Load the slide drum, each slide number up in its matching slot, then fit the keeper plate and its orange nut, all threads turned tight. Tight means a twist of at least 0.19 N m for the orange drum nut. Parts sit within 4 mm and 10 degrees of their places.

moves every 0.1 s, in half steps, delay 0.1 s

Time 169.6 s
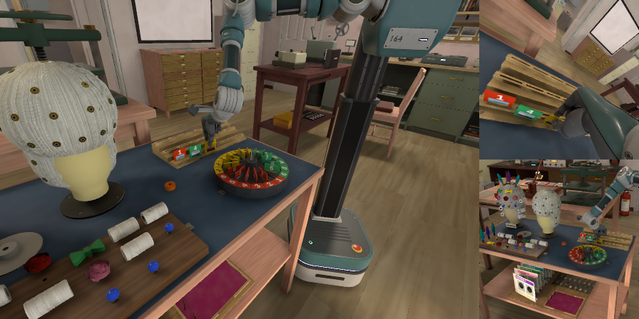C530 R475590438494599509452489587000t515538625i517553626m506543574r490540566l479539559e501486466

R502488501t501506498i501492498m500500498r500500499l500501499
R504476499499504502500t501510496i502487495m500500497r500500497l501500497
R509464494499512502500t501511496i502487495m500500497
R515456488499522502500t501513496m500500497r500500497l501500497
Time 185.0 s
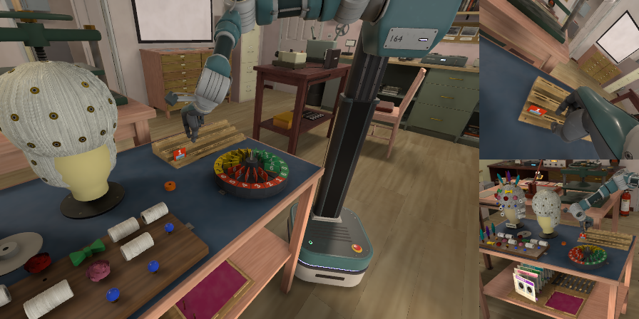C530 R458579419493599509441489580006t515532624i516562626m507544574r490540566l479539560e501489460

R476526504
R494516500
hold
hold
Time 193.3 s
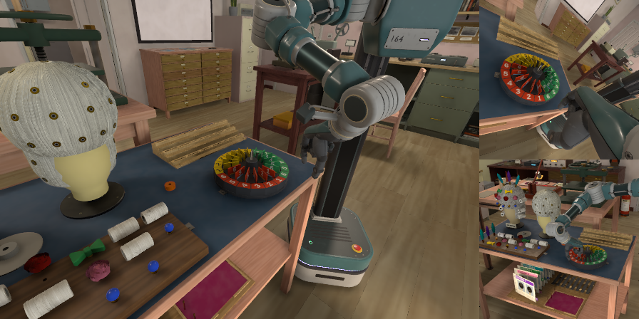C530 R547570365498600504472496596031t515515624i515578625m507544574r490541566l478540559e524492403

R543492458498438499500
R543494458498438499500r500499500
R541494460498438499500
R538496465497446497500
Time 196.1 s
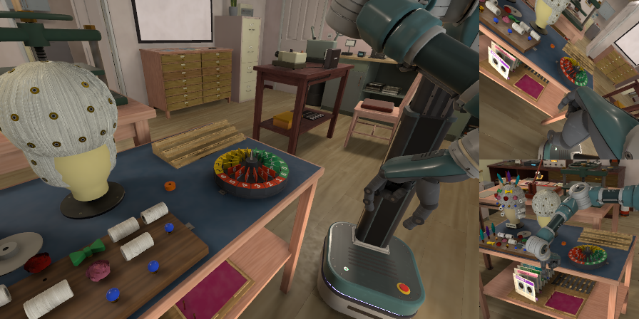C530 R571570323500600500431500572031t515515624i515578625m507544574r490540566l479539560e559487369

B545557453
B545556454
B544555455
B542553456
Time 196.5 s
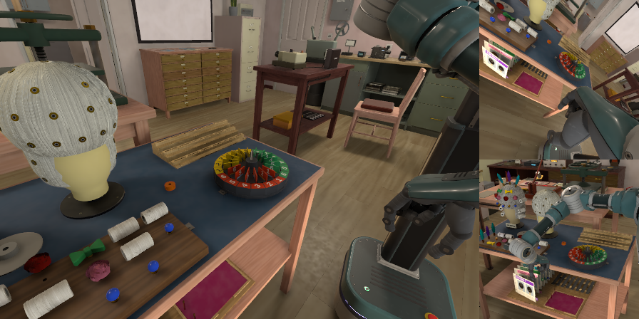C530 R572570309500600500441500581031t515515624i515578625m507544574r490540566l479539560e566487357

B540551458
B537548461
B534544464
B531540467
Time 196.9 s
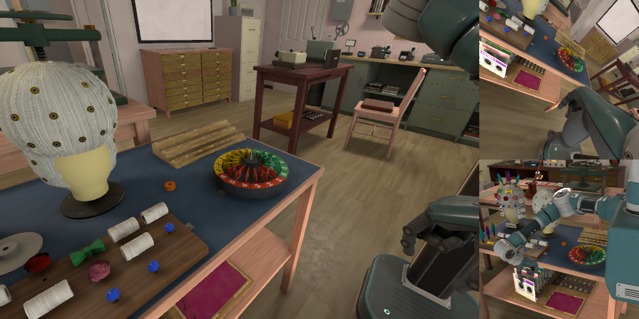C530 R571570297500600500452500588031t515515624i515578625m507544574r490540566l479539560e571487346

B528536471
B524531475
B520526479
B515521483
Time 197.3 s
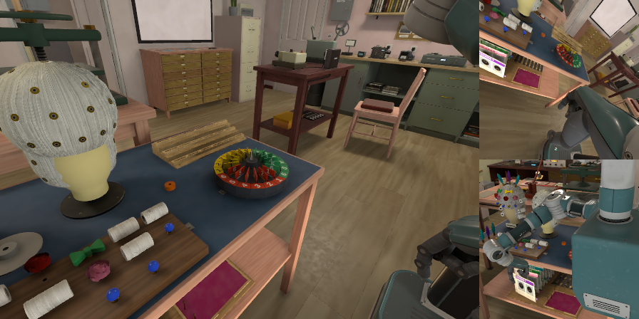C530 R570570289500600500459500591031t515515624i515578625m507544574r490540566l479539560e574487338

B511515488
B506508493
hold
B503500498
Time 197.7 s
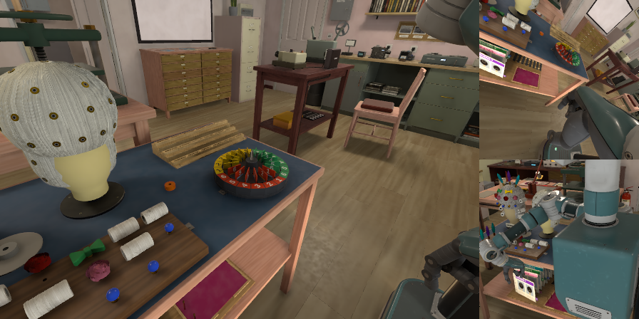C530 R569570286500600500462500593031t515515624i515578625m507544574r490540566l479539560e575487336

B507500496
B512500492
B516500489
B521500486
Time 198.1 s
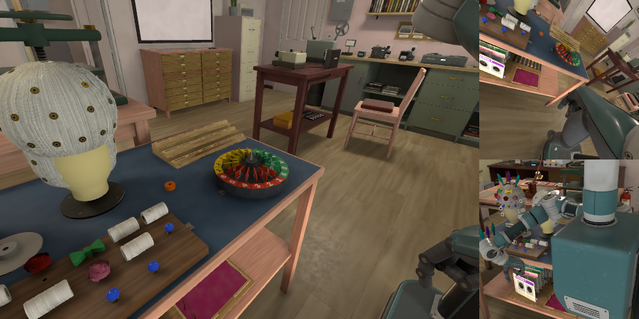C530 R566570286500600500464500593031t515515624i515578625m507544574r490540566l479539560e572487335

B525500483
B529500481
B533500479
B536499476
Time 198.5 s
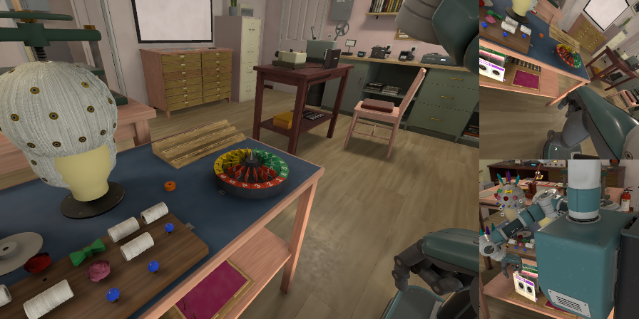C530 R555570286500600500468500595031t515515624i515578625m507544574r490540566l479539560e563487334

B539499474
B542498472
B545498470
B548498468
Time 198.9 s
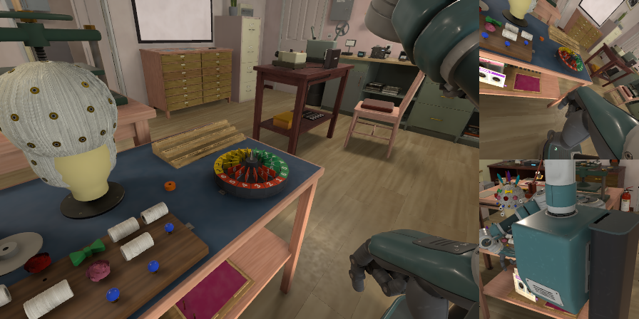C530 R539570285500600500476500597031t515515624i515578625m507544574r490540566l479539560e549487333

B550499467
B552499466
B553498465
B554498464
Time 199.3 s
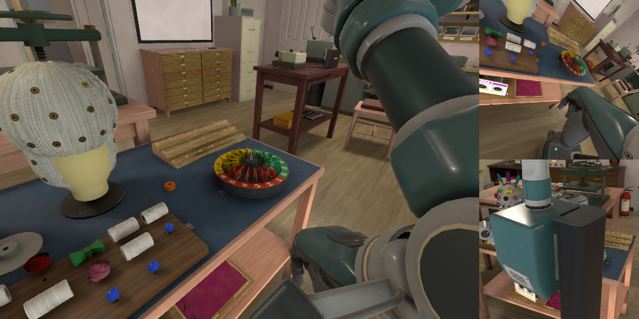C530 R518570287500600500486500599031t515515624i515578625m507544574r490540566l479539560e533487334

B555498463
B555498463
B555497463
B555498463
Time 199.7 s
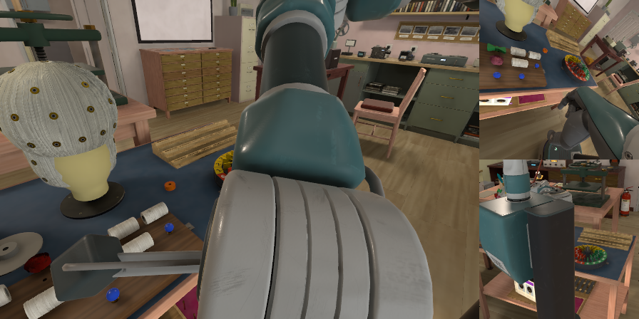C530 R495570292500600500497500600031t515515624i515578625m507544574r490540566l479539560e515487336

B555498463
B554498464
B552498466
B550498467
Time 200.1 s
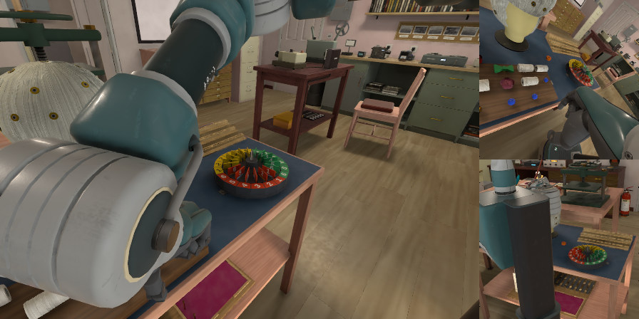C530 R473570298500600500508500600031t515515624i515578625m507544574r490540566l479539560e499487341

B548498468
B546499469
B543499471
B540499473
